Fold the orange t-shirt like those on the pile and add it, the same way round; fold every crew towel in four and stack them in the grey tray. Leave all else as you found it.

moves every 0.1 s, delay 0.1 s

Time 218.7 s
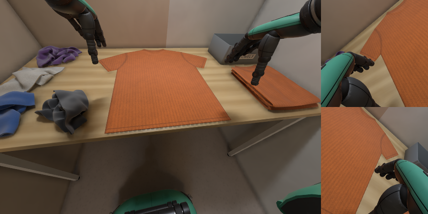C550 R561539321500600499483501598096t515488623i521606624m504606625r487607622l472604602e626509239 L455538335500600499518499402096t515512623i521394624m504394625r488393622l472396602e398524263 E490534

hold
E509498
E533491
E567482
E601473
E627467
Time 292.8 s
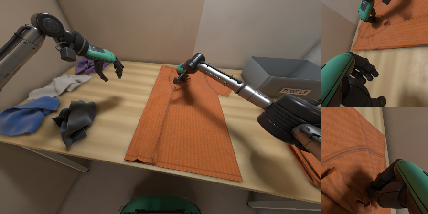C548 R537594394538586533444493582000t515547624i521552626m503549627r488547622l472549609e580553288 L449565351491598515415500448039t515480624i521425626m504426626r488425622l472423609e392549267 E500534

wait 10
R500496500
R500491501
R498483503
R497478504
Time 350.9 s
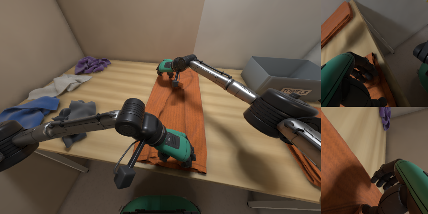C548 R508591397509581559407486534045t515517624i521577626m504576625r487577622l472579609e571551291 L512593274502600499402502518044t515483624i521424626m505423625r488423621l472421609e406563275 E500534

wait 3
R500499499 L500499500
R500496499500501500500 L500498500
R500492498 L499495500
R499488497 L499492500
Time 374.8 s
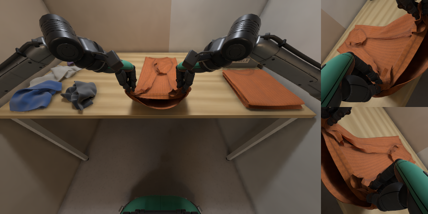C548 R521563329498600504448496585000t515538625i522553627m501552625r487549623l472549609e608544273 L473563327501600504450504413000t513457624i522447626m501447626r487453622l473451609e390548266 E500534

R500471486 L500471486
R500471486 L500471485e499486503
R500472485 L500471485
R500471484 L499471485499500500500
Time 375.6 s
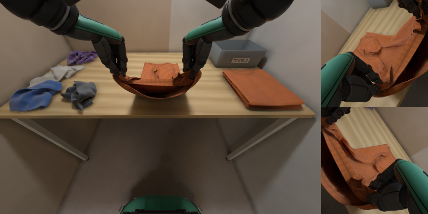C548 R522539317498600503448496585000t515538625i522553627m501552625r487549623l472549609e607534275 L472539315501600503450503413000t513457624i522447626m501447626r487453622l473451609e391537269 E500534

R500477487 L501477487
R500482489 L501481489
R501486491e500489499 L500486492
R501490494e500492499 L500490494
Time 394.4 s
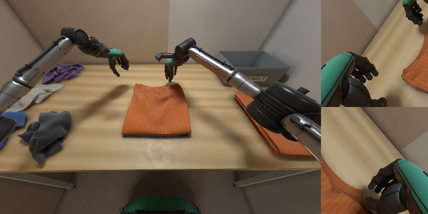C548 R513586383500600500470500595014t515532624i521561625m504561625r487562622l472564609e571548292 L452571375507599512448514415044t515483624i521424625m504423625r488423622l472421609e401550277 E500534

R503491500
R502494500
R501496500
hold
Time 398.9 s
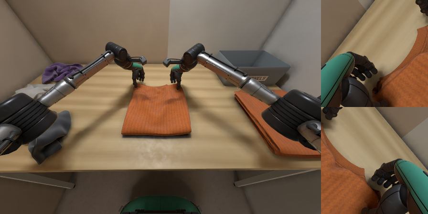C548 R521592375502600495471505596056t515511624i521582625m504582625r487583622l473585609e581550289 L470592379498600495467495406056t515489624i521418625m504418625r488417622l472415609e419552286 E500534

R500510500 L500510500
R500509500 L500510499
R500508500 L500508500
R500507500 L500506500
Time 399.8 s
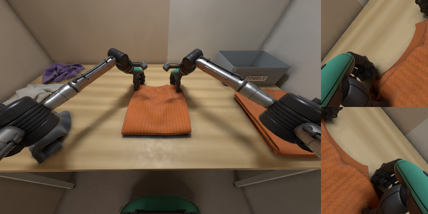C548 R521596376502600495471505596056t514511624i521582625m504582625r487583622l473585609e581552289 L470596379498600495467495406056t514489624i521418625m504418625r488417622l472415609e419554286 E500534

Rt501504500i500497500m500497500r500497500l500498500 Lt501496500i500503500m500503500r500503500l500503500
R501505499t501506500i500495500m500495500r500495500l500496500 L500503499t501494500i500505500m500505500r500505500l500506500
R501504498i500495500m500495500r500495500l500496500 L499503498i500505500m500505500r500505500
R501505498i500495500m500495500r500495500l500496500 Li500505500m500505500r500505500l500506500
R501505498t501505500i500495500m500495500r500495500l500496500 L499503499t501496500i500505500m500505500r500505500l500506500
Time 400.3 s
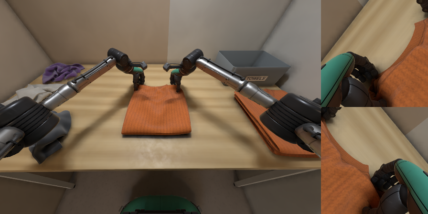C548 R521596375502600495471505596048t514514624i521578625m504577625r487578622l473581609e581552289 L470596378498600495467495406047t514485624i521423625m504422626r488422622l472421609e419554286 E500534

R501505498i500495500m500495500r500495500l500496500 L499503498t501496500i500505500m500505500r500505500l500506500
R501505498t501504501i500495500m500495500r500495500l500496500 L499503498t501496500i500504500m500505500r500505500l500506500
R501505498t501504501i500495500m500495500r500495500l500496500 L499504498t500496500i500504500m500505500r500505500l500505500
R501505498t501504500i500495500m500495500r500495500l500496500 L499504498t500496500i500504500m500505500r500505500l500505500
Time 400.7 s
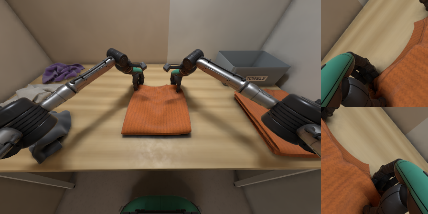C548 R522596374502600495471505596039t514517624i521572626m504571625r487572622l473576609e582553288 L470596378498600495467495406038t515482624i521428625m504429626r488428622l472429609e418555286 E500534

R502505498t501505500i500494500m500495500r500495500l500496500 L499504498t500496500i500504500m500506500r500505500l500505500
R502505498t501505500i500494500m500495500r500495500l500495500 L499504498t501496500i500505500m500506500r500505500l500505500
R501505498t501505500i500494500m500495500r500495500l500495500 L499504498t501496500i500504500m500506500r500505500l500505500
R501506498t501505500i500494500m500495500r500494500l500495500 L499504498t501496500i500505500m500506499r500505500l500505500
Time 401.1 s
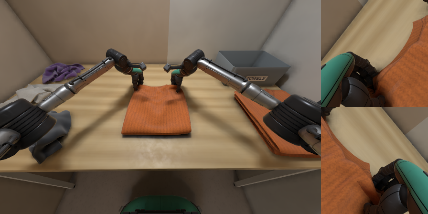C548 R522596373502600495471505596029t514521624i521565626m504565625r487565622l472570609e583553288 L469596377498600495467495406028t514478624i521433625m504436626r488435622l472435609e417555285 E500534

R501506497t501505500i500494500m500495500r500494500l500495500 L499504498t501496501i500505500m500506500r500505500l500505500
Rt501505500i500494500m500495500r500494500l500495500 L499504498t500496501i500505500m500505500r500505500l500505500
R502506498t501505501i500493500m500495500r500494500l500494500 L499504498t500495500i500505500m500505500r500505500l500505500
R502506498t501505500i500493499m500494499r500494500l500494500 L499504498t500494500i500506500m500506500r500505500l500505500
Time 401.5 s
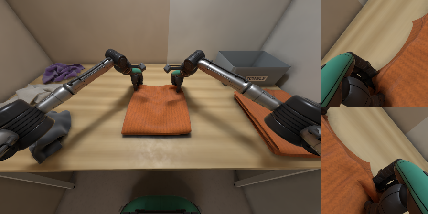C548 R522596372502600495471505596019t514525624i521558626m504559626r487558622l472564609e584553287 L469596376498600496467495406019t515474625i521439626m504442626r488441622l472441609e416555285 E500534

R502506497t501507500i500492499m500494500r500494500l500494500 L499504498t501493500i500506500m500506500r500505500l500505500
Rt501508500i500493499m500494500r500494499l500494500 L499504498i500507500m500506500r500505500l501505500
R501506498i500494499m500495500r500493499l500494500 Lt500493500i500508500m501507499r500506500l501505500
Rt501502499i500494498m500493499l500494500 Lt500498500i500508499m501508499r500506500l500505500
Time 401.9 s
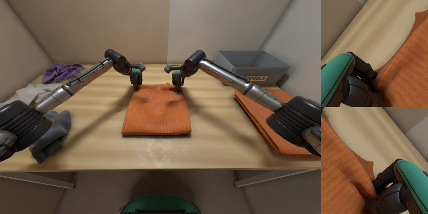C548 R523596372502600495471505596009t514528625i521552626m504553626r487552622l472557610e585553287 L469596375498600496467495406011t515471625i521443626m503446627r488446622l472446609e415555284 E500534

Rt502513497i499492497m500496498l501494500 Lt500498499i500509498r500505500l500503500
Rt504530489i498484493m501492495 Lt502479494i499512496m501509496
Rt506544479i497477488m501489493 Lt504462484i498518491m501512492
Rt507546475i498474486m501487492 Lt507452474i497523487m501515490
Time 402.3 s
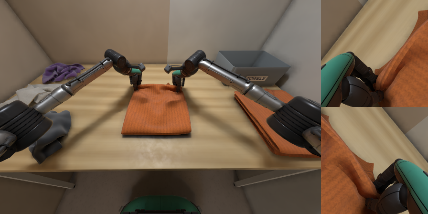C548 R523596371502600495471505596004t514531625i520550626m504550626r487548621l472550610e585553287 L469596375498600496467495406004t515469625i522450625m504450627r487452622l472451609e415555284 E500534

Rm502487493 Li497525487
Rt507544476m503487493 Lt507457476
Rm499486492
Lt507457476i497527486m501516491
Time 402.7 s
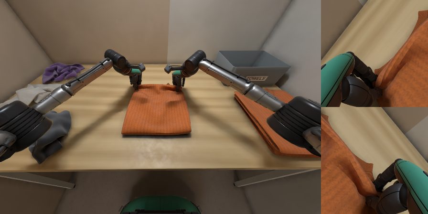C548 R523596371501600496471505596002t515534624i521551626m507551626r487548622l473549610e585553287 L469596375498600496467495406000t514464624i521449626m504450627r487453622l473451609e415555284 E500534

Rm499485492 Lt507457475
hold
R501504500 L500502500
R501500499 L500498499
R501494497 L499492498
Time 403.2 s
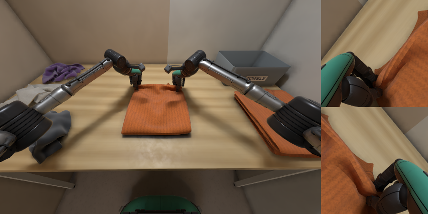C548 R523595371502600496471505596002t515534624i521551626m505552626r487548622l473549610e585553287 L469596374498600496467495406000t515464624i521448626m504449627r487453622l473451609e415555284 E500534

R501487496 L499485497
R501481496e504490500 L499480496
R502479496 L500479495
R501480496 L499480495
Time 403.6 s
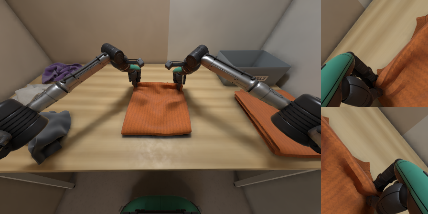C548 R523590370502600495471505596002t515534624i521551626m505552626r487548622l473549610e587551286 L468590373498600496467495406000t515463624i521448626m504450627r487453622l473451609e413554283 E500534

R501482496 L499482496
R501485497 L499485498
R501489498 L500490498
L500495498
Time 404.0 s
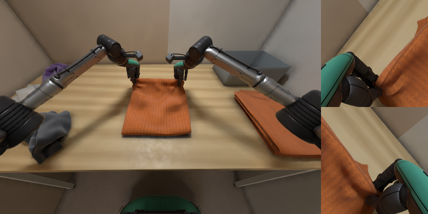C548 R523584368502600495471505596002t515534624i521551626m505552626r487548622l473549610e588548286 L468583372498600496467495406000t515463624i521448626m504450627r487453622l473451609e412551284 E500534

hold
R500500500
hold
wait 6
R500497499 L500497499
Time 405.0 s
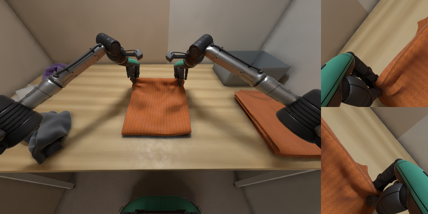C548 R524583368502600495471505596002t515534624i521551626m505552626r487548622l473549610e588548286 L468583371498600495467495406000t515463624i521448626m504450627r487453622l473451609e412551284 E500534

R500494498 L500494498
R501488496 L500488496
R501483494501500500500 L500483495501501499500
R501477493502500501500 L500476493502501499500e492491498
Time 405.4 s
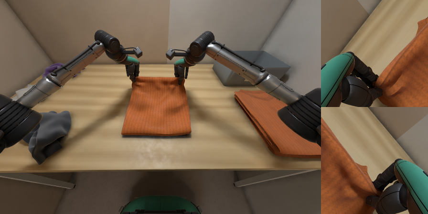C548 R524580367502600495471505596002t515534624i521551626m505552626r487548622l473549610e588547286 L468579370498600496467495406000t515463624i521448626m504450627r487453622l473451609e412550283 E500534

R501473491502500501500 L500472490502501499500e491489498
R501468488502500501500 L500467487502501499500
R501464486503500501500 L501464485503501499500
R501463484503500501500e509485497 L500463483503501499500
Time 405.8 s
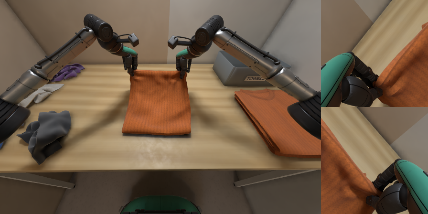C548 R524570364500600498471502596002t515534624i521551626m505552626r487548622l473549610e591544285 L468569367500600498466498406000t515463624i521448626m504450627r487453622l473451609e408546283 E500534

R501463483503500501500 L501464482503501499500
R501464483i497473485 L500464482502501499500
R501465482502500500500 L501465481502501499500
R501466482502500500500 L501465480502501499500
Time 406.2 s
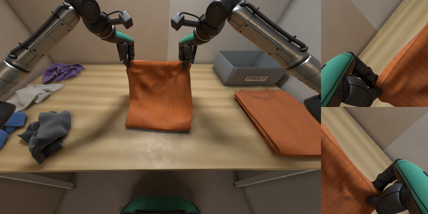C548 R524553357499600503471497596002t515534624i521551626m505552627r487548622l473549610e595539284 L468553359501600504464504407000t515463624i521448626m504450627r487453622l473451609e405542281 E500534

R501466481503500501500 L501467479502501499500
R501467479502501501500 L500467478502501499500
R501468477502501501500 L501468477502501499500e493487496
R501469476502501501500 L501468475502502499500
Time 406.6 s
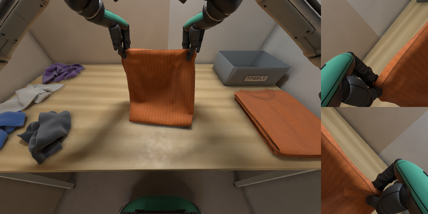C548 R525540349498600507472493596002t515534624i521551626m505552627r487549622l473549610e597534283 L469539351503600507463508407000t515463624i521448626m504450627r487453622l473451609e403538280 E500534

R502469475502501500500e505485496 L501469474502502499500
R501469474502501500500e503484497 L501470473
R501470473e504485496 L501471472502501499500
R501474474501500501500 L501474473
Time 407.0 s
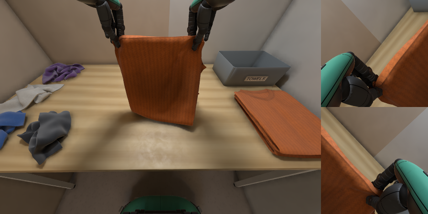C548 R525529340498599510474489596002t515534624i521551626m505552627r487549622l473549610e599529282 L469528342504599510462511408000t515463624i521448626m504450627r487453622l473451609e400533278 E500534

R501476477502501501500 L501476476501501499500
R501481481t506543476m500484491 L501482480501501499500
R501485485 L501486484
R500491489500500500500 L500491489
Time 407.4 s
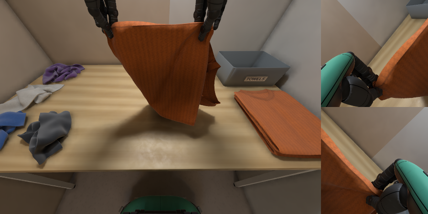C548 R526519331497599513475486596002t515534624i521551626m505552627r487549622l473549610e600525281 L470519332505599513461514409000t515463624i521448626m504450627r487453622l473451609e399530277 E500534

R500494493 L500494493
R500497497 L500497497
R500498499
hold
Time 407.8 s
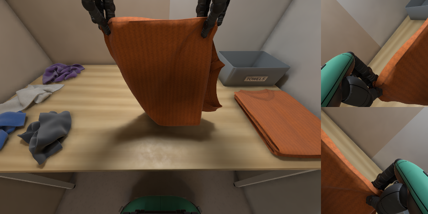C548 R526517328497599513475486596002t515534624i521551626m504552627r487549622l473549610e600523280 L470516329505599513461514409000t515463624i521448626m504450627r487453622l473451609e399528277 E500534

hold
hold
B500500499
B499503490
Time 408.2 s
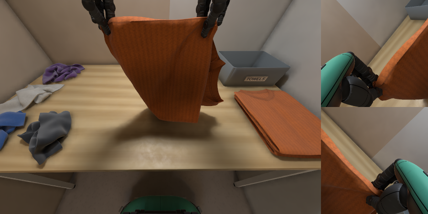C548 R526517328497599513475486596002t515534624i521551626m504552627r487549622l473549610e600523280 L470516329505599512461513409000t515463624i521448626m504450627r487453622l473451609e399528277 E500534

B496507476
B493511459
B492514446
L500498497501500500500 B491518435
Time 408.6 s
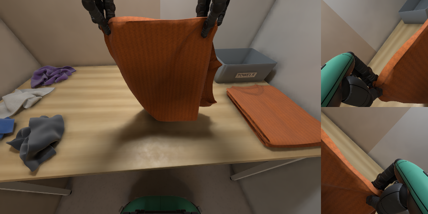C548 R526517328497599513475487596002t514534624i521551626m504552627r487549622l473549610e600523280 L470517329505599512461513409000t515463624i521448626m504450627r487453622l473451609e399528277 E500534

B489520428
L499500500 B489520425
B490519428
B490518435
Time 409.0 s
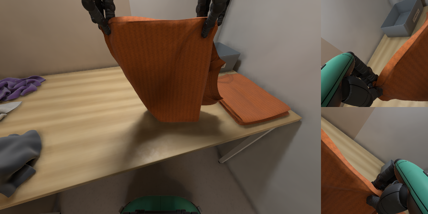C548 R526516328497599513475486596002t514534624i521551626m504552627r487549622l473549610e599523284 L470516329505599513461514409000t515463624i521448626m504450627r487453622l473451609e398528275 E500534

B491515446
Lt506457475 B494511460
B497506476
hold
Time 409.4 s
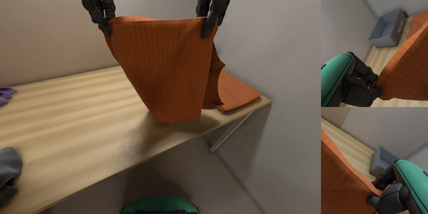C548 R526516328496599513475486596002t513534624i521551626m504552627r487549622l473549610e600523282 L470516329505599513461514409000t516463624i521448626m504451627r487453622l473451609e399528277 E500534

hold
hold
hold
hold
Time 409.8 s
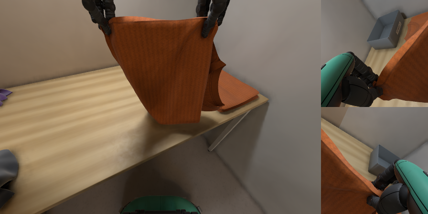C548 R526517328496599513475486596002t513534624i521551626m504552627r487549622l473549610e600523280 L470516329505599513461514409000t516463624i522447626m504451627r487453622l473451609e399528277 E500534

hold
hold
hold
hold
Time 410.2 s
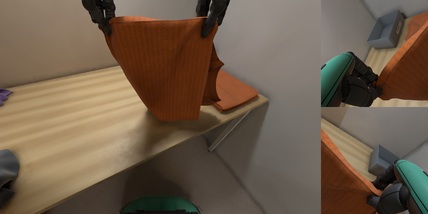C548 R526517328497599513475486596002t513534624i521551626m504552627r487549622l473549610e600523280 L470516329505599513461514409000t516463624i522447626m504451627r487453622l473451609e399528277 E500534

hold
hold
hold
hold
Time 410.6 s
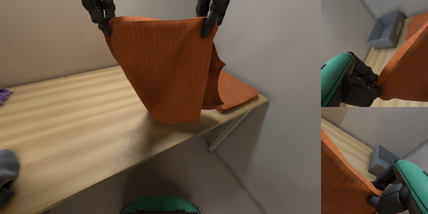C548 R526517328497599513475486596002t513534624i521551626m504552627r487549622l473549610e600523280 L470516329505599513461514409000t516463624i522447626m504451627r487453622l473451609e399528277 E500534

hold
hold
hold
hold
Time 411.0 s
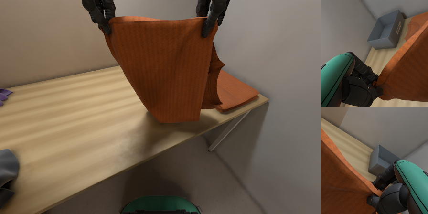C548 R526517328497599513475486596002t513534624i521551626m504552627r487549622l473549610e600523280 L470516329505599513461514409000t516463624i522447626m504451627r487453622l473451609e399528277 E500534

hold
hold
hold
hold
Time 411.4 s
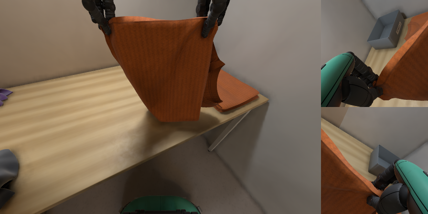C548 R526517328497599513475486596002t513534624i521551626m504552627r487549622l473549610e600523280 L470516329505599513461514409000t516463624i522447626m504451627r487453622l473451609e399528277 E500534

hold
hold
hold
hold
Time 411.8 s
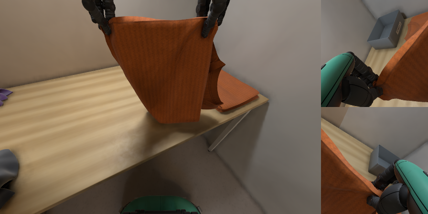C548 R526517328497599513475486596002t513534624i521551626m504552627r487549622l473549610e600523280 L470516329505599513461514409000t516463624i522447626m504451627r487453622l473451609e399528277 E500534

hold
hold
hold
hold
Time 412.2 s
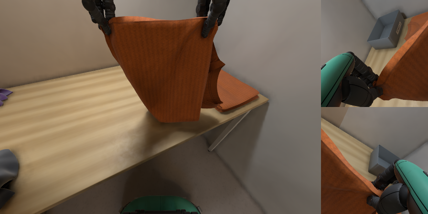C548 R526517328497599513475486596002t513534624i521551626m504552627r487549622l473549610e600523280 L470516329505599513461514409000t516463624i522447626m504451627r487453622l473451609e399528277 E500534

hold
hold
hold
hold
hold
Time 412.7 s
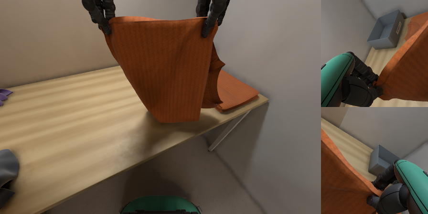C548 R526517328497599513475486596002t513534624i521551626m504552627r487549622l473549610e600523280 L470516329505599513461514409000t516463624i522447626m504451627r487453622l473451609e399528277 E500534

hold
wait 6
L501499500
R501498500500501500500 L501498502500501500500
R501497500500502500500 L502497504501502501500
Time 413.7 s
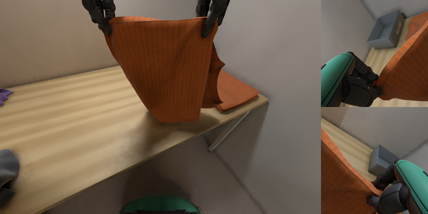C548 R526517328497599513475486596002t513534624i521551626m504552627r487549622l473549610e600523280 L470516329505599513461514409000t516463624i522447626m504451627r487453622l473451609e399528277 E500534

R502496499500502500500 L503496505501503501500
R502495499500503500500 L505496508501504501500
R503494499501504500500 L506495510502504502500
R503493500501505500500 L507493512503505502500
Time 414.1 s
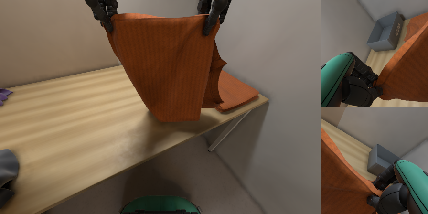C548 R527515328497599513478486597002t513534624i521551626m504552627r487549622l473549610e600522281 L471515331505599514457514411000t516463624i522447626m504451626r487453622l473451609e401528278 E500534

R504492500501506500500e501489497 L508492514503506502500
R504491499500507500500e502487496 L509492516503507503500
R504490499500508500500e500484496 L510492518503508503500i496529485
R504491500500508500500e499486497 L511491520504509503500
